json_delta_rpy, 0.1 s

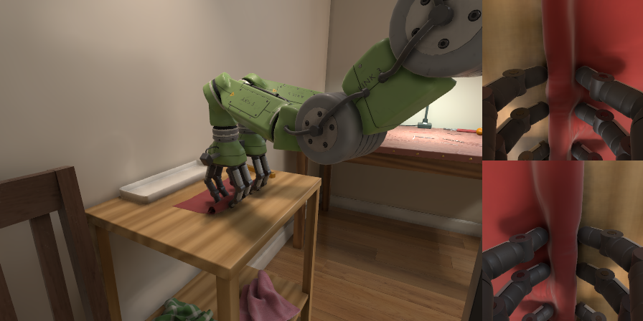R 454 -59 16, 0 4 -100, -100 0 0, 24, tips 18 -19 146, 18 21 146, -18 19 146, -18 -20 147. L 454 35 17, 0 -4 -100, 100 0 0, 22, tips 19 18 147, 18 -20 146, -18 -20 147, -18 20 147. Base. Camera 78 572 298, 51 -81 -27, -85 -53 -1

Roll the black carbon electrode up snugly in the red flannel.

{"right": {"grip": 0.13, "index": {"index_x": 0.0, "index_y": -1.2, "index_z": 0.0}, "middle": {"middle_x": 0.0, "middle_y": -1.4, "middle_z": 0.0}, "ring": {"ring_x": 0.0, "ring_y": 1.3, "ring_z": 0.0}}, "left": {"grip": 0.11, "thumb": {"thumb_x": 0.0, "thumb_y": -1.4, "thumb_z": 0.0}, "index": {"index_x": 0.0, "index_y": 1.1, "index_z": 0.0}, "middle": {"middle_x": 0.0, "middle_y": 1.3, "middle_z": 0.1}, "ring": {"ring_x": 0.0, "ring_y": -1.3, "ring_z": 0.0}}}
